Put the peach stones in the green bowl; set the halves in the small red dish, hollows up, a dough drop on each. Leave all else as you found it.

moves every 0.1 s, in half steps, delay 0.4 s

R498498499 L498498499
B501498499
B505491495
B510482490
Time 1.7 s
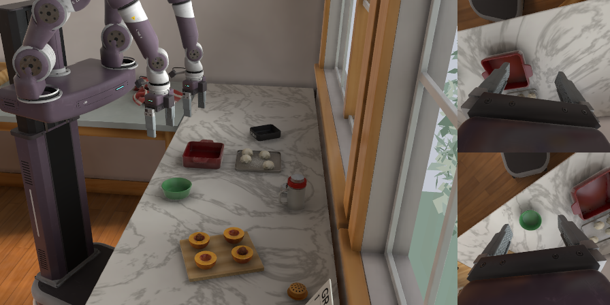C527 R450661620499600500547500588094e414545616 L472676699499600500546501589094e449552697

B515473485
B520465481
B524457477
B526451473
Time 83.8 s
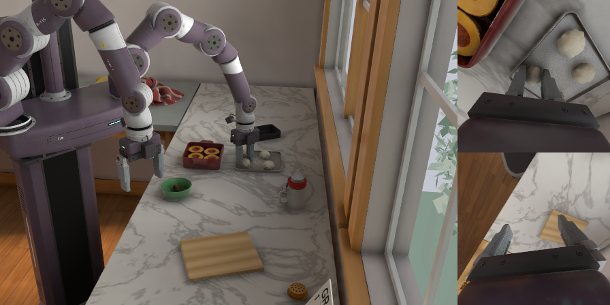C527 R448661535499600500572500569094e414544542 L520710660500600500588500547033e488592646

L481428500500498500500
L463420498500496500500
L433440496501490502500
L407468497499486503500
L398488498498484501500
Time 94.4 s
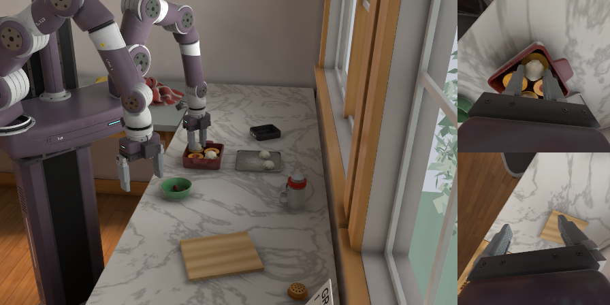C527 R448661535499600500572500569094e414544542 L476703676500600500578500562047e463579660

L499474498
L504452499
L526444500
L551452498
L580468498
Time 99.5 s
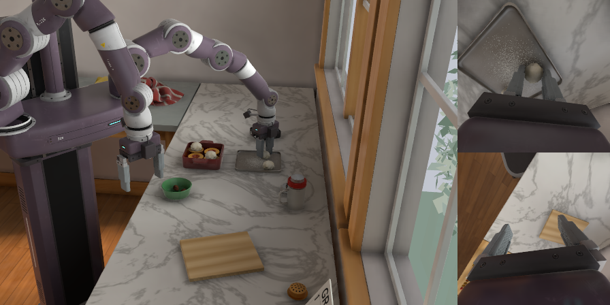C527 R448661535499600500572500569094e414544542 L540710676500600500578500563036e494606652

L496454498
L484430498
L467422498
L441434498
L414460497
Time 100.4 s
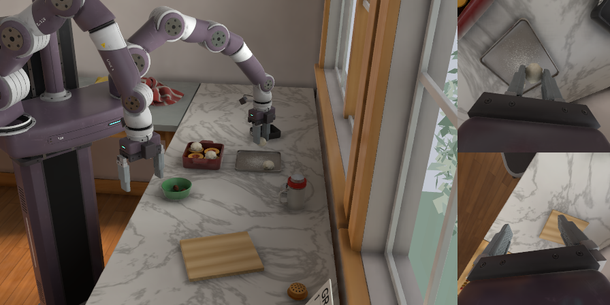C527 R448661535499600500572501569094e414544542 L534695676500600500578499563035e490588651

L401502495
L407502497
L426502496
L448500498
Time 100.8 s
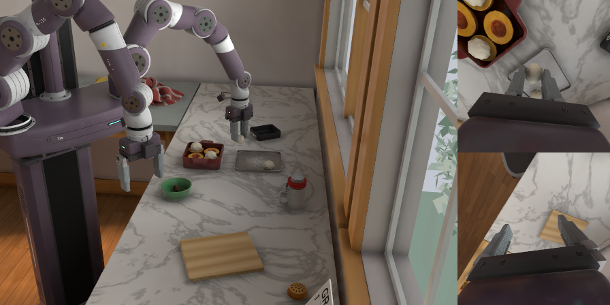C527 R448661535499600500572501569094e414544542 L512693675500600500578499563035e479578652

L468500499
L483498499
hold
hold
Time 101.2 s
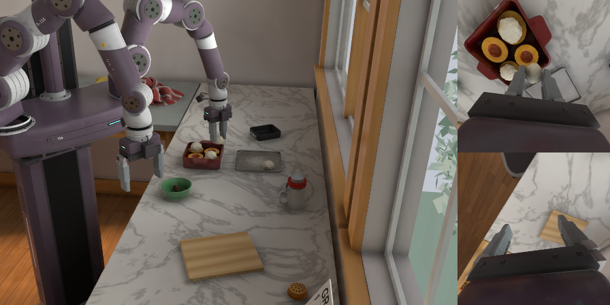C527 R448661535499600500572501569094e414544542 L494694674501600500578500563035e470574653

hold
L496512498
L495526496
L495530496
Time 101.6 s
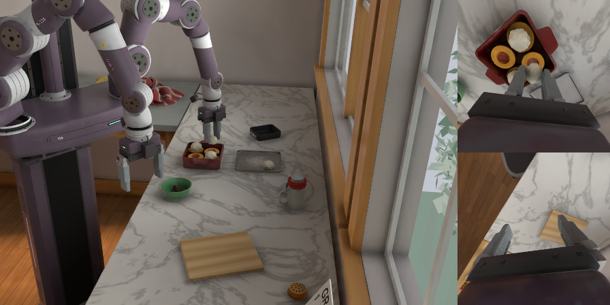C527 R448661535499600500572501569094e414544542 L490694674500600500578500563035e468573654

L496526498
L496522498
L496518498
L498510501
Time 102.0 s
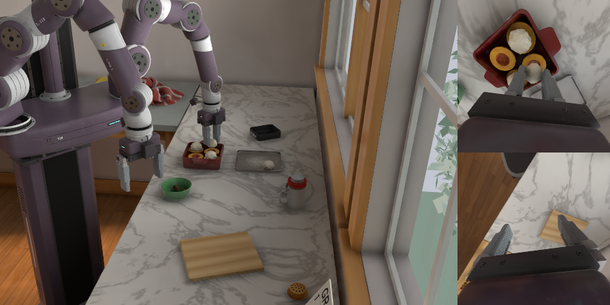C527 R448661535499600500572500569094e414544542 L489698673500600500578500563035e469575654

L500504500500502500512
L499500498
hold
hold
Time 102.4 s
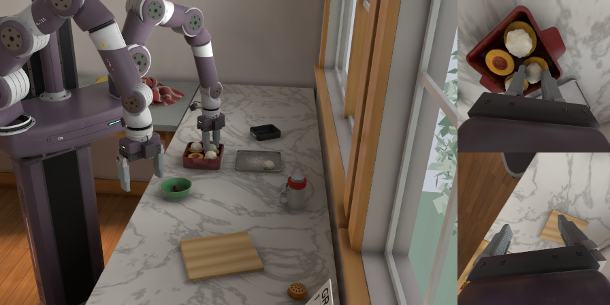C527 R448661535499600500572500569094e414544542 L489702673500600500578500563035e470579656

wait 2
L497478499
L502458499
L519448492
L541452485
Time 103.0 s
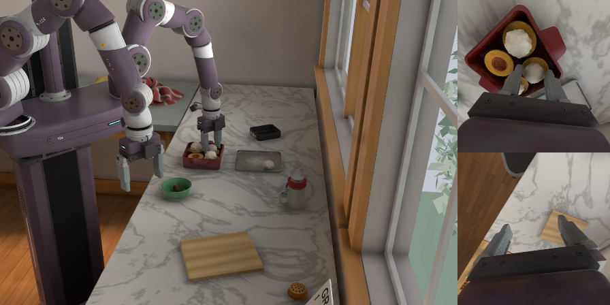C527 R448661535499600500572500569094e414544542 L489703673500600500578500562047e470580656

L568466477
L586480470499500498500
L593490467
L595494466
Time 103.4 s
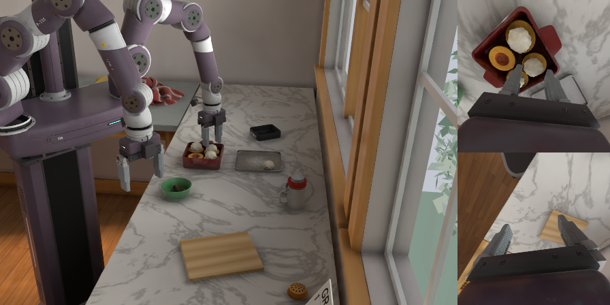C527 R448661535499600500572501569094e414544542 L491696673500600500578500562047e470574654

L595496466
L597500465
L595504466
L593512467
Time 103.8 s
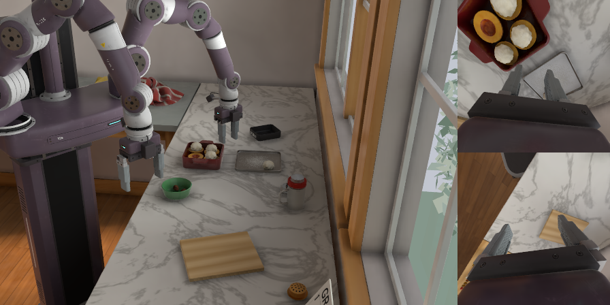C527 R448661535499600500572501569094e414544542 L508691667500600500578500562047e477573648

L579530474
L561550479
L533552488
L513544494
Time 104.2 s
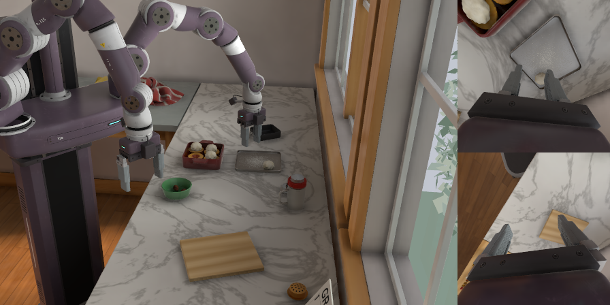C527 R448661535499600500572500569094e414544542 L528691660499600500578500562047e488580643

L502526499
L498514501
hold
hold
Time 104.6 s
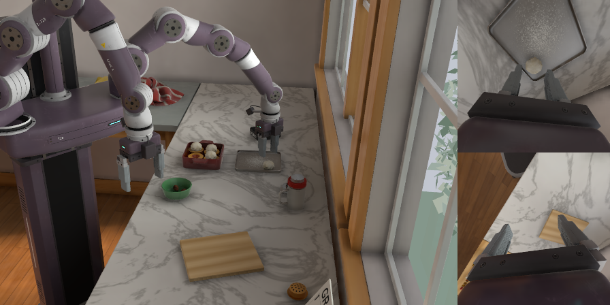C527 R448661535499600500572500569094e414544542 L541700656499600500578501562047e495592640

L497498499
hold
hold
L497502499500498500500
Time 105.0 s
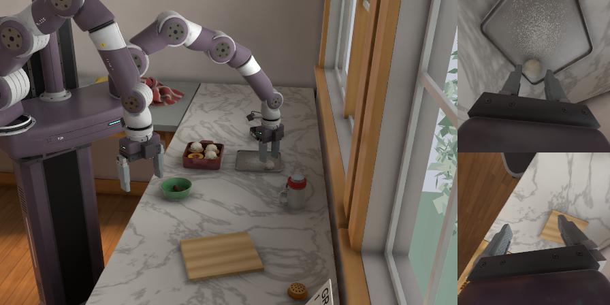C527 R448661535499600500572500569094e414544542 L542705655500600500578500562047e496596640

L497506499
L497508499
L497508499
L497508499
L500508500
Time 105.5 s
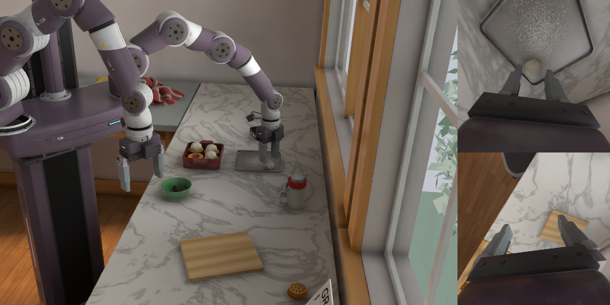C527 R448661535499600500572500569094e414544542 L542705655500600500578500563047e496597640

L500508500
L497508499
L497508499
L497506499
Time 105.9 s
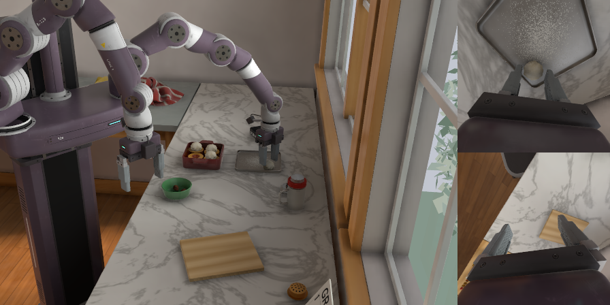C527 R448661535499600500572500569094e414544542 L542708655500600500578500563047e496599640

L497504499
L497500499
hold
hold
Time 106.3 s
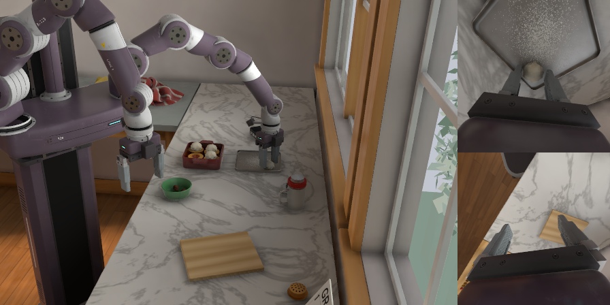C527 R448661535499600500572500569094e414544542 L542710655500600500578500563047e497601640

L497498499500500500497
hold
L497496499500500500497
hold
L497498499502500499497
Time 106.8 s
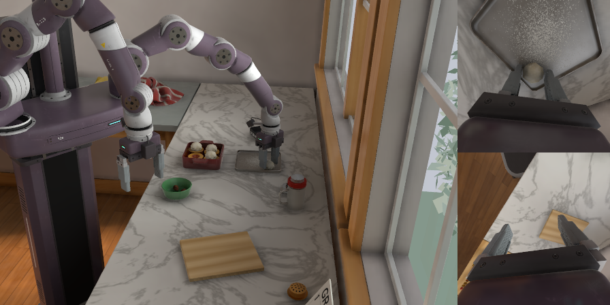C527 R448661535499600500572500569094e414544542 L542710655500600500578500563047e497601640

L497498499
hold
hold
hold
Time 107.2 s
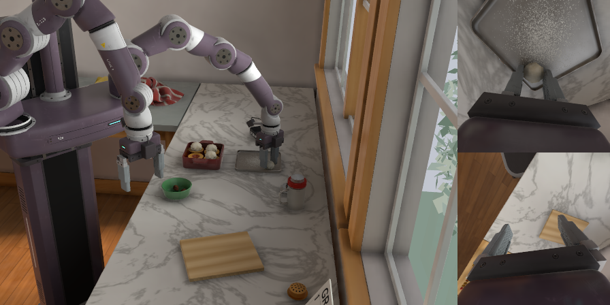C527 R448661535499600500572501569094e414544542 L542710655500600500578500563041e497601640

L498498501500500500497
L498498501500500500496
hold
hold
L497474499
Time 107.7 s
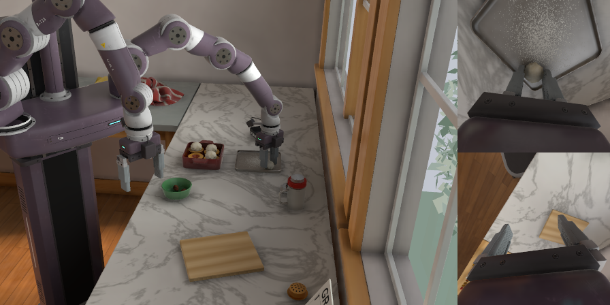C527 R448661535499600500572501569094e414544542 L542710655500600501578500563038e497601640

L493448500
Re499500503 L479424502e478436500
L459418503
L432432506
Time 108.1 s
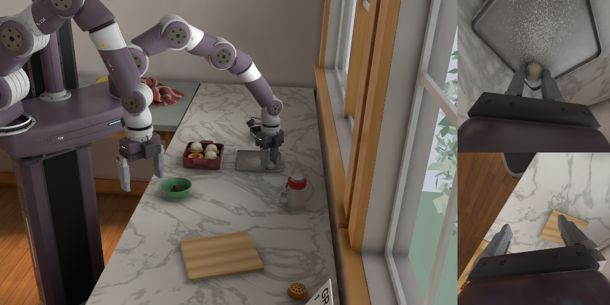C527 R448661535499600500572500569094e414544542 L542710655500600501578500563035e497601640

L406458509
L392480511498500501500
L387492510
L387498510
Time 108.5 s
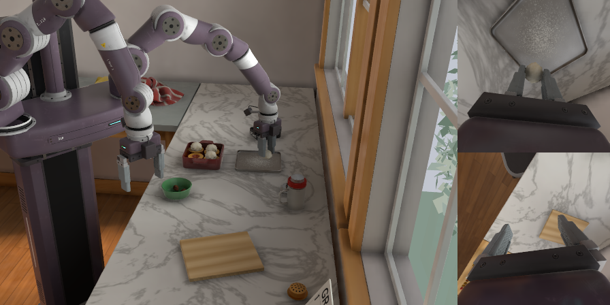C527 R448661535499600500572501569094e414544542 L538697655501600501578499563035e492588639

L388500511
L386504513
L385506511
L390506510
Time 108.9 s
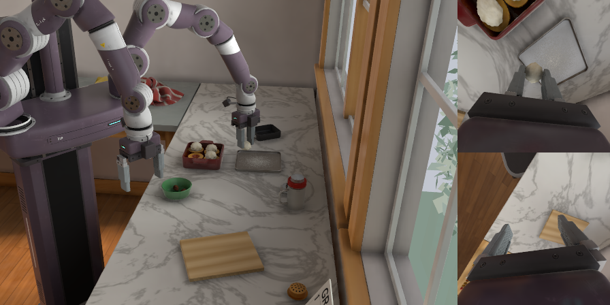C527 R448661535499600500572501569094e414544542 L517691657501600500578499563035e482575641

L397508510
L416506507
L437504506
L462502504
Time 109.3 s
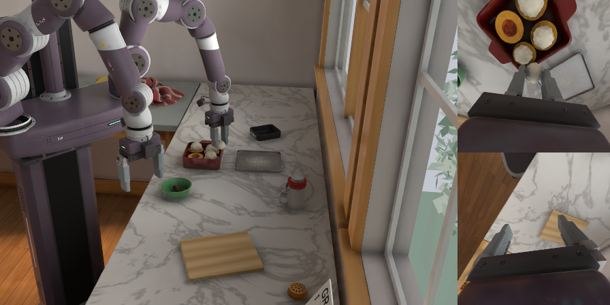C527 R448661535499600500572501569094e414544542 L494692660501600500578499563035e471570645

L478502503
hold
L494498499
hold
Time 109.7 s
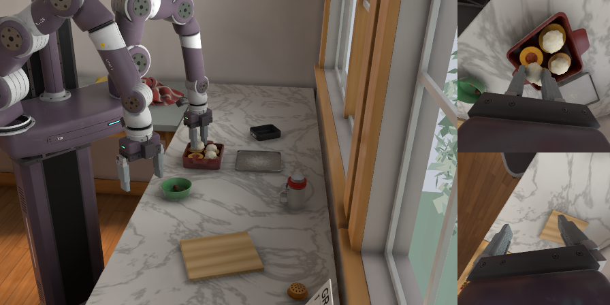C527 R448661535499600500572501569094e414544542 L477693662501600500578499563035e463569649

hold
L503512501
L506526501
L504530499
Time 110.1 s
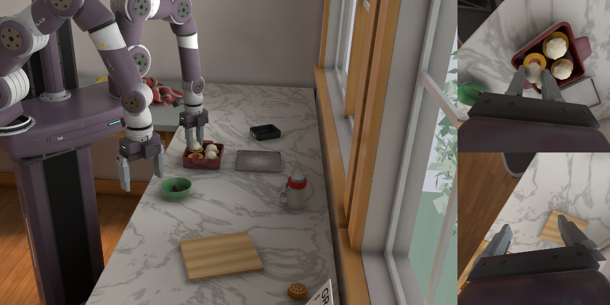C527 R448661535499600500572501569094e414544542 L474694662500600500578500563035e461569650

L502528499
L500522500
L499518498
L499512498
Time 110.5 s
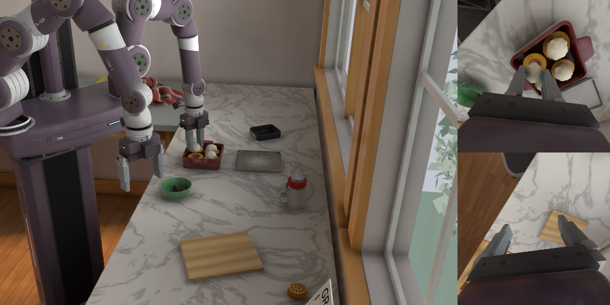C527 R448661535499600500572500569094e414544542 L475697662500600500578500563035e463571650

L500504500500500500512
hold
hold
L497500499
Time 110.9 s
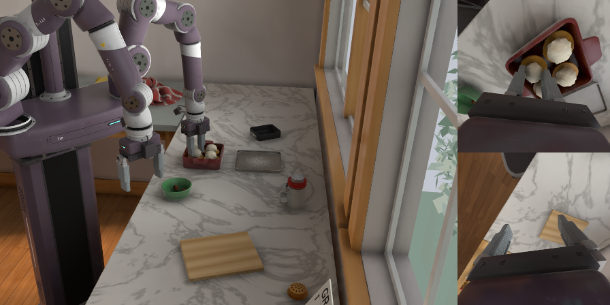C527 R448661535499600500572500569094e414544542 L475702662500600500578500563035e465576652

hold
hold
hold
L499472498
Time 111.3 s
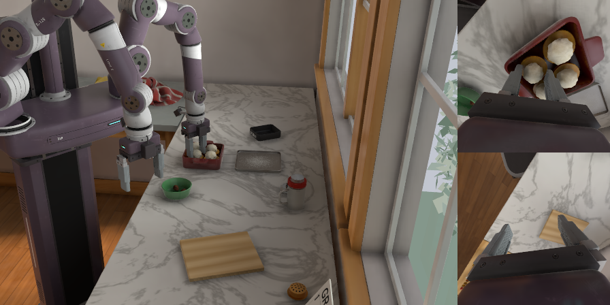C527 R448661535499600500572501569094e414544542 L476703662500600500578500563047e465577652

L499448498502502499540
L497430499502502499540
L497420499500500500536
L497406499
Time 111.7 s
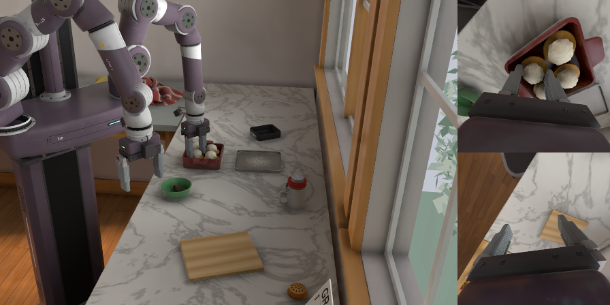C527 R448661535499600500572501569094e414544542 L475703662500600500578500563047e465577652

L499400498
L499414498
Re498500501 L496440498e486452485
L497466499
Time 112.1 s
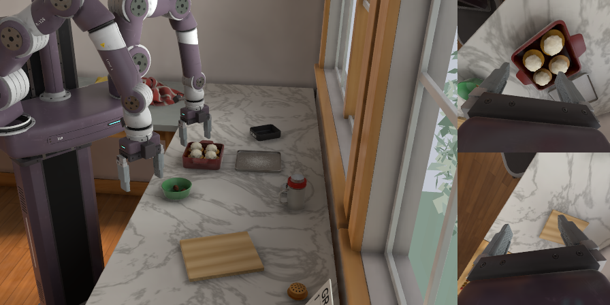C527 R448661535499600500572501569094e414544542 L475688662501600501578499562094e461565648

hold
hold
hold
hold
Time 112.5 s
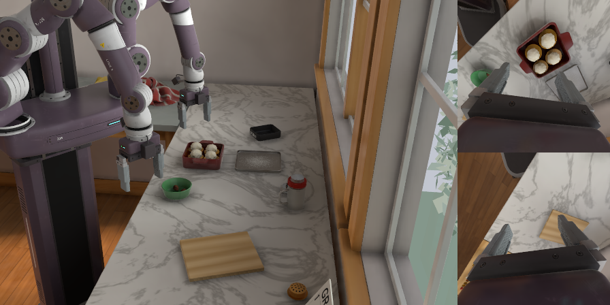C527 R448661535499600500572500569094e414544542 L475672662501600501578499562094e454551642

hold
hold
hold
hold
hold
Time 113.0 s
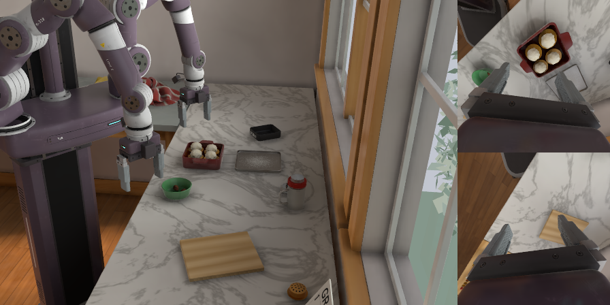C527 R448661535499600500572501569094e414544542 L475671662500600500578500562094e454550642

hold
hold
hold
hold
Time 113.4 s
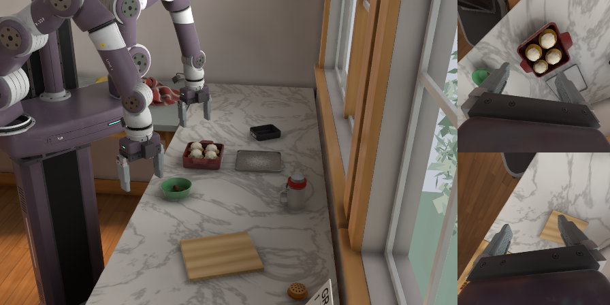C527 R448661535499600500572501569094e414544542 L475671662500600500578500562094e454550642

hold
hold
hold
hold
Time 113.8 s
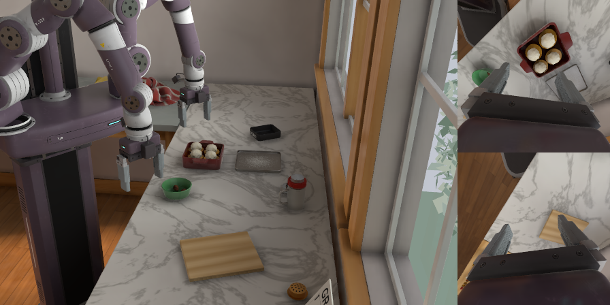C527 R448661535499600500572500569094e414544542 L475671662500600500578500562094e454550642

done
